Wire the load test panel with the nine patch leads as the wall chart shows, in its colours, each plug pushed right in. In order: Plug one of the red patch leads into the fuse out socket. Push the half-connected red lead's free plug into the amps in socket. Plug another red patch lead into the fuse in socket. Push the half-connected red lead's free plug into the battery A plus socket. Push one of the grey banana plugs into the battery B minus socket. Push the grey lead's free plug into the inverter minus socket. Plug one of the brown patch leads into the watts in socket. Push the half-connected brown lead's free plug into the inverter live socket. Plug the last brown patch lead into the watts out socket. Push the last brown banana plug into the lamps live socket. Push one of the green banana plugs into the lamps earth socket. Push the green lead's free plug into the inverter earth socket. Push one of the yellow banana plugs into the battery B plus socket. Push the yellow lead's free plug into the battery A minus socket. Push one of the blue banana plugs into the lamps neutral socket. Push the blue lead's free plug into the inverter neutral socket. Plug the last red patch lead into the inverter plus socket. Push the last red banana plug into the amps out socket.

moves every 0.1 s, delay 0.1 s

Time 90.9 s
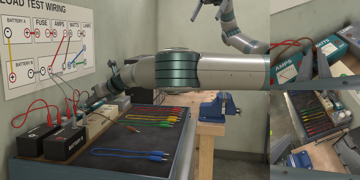C511 R586480590454576455430500572128e646500655 L452567522437550559568500573012e527518405

hold
hold
L501497499500500500514
L501497499500500500510
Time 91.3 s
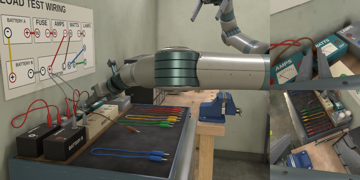C511 R586480590454576455430500572128e646500655 L452567522437551559568500573012e527518405

hold
L501500498
L501500498
L503497497
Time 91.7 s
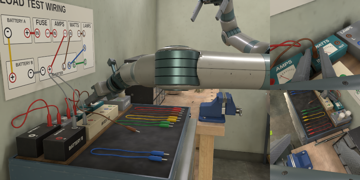C511 R587480590454576455430500572128e646500655 L452567522437551559568500573022e527518405

L505493494
L509488490499499500500
L513484485498498498500
L518483480496496495500e506474492
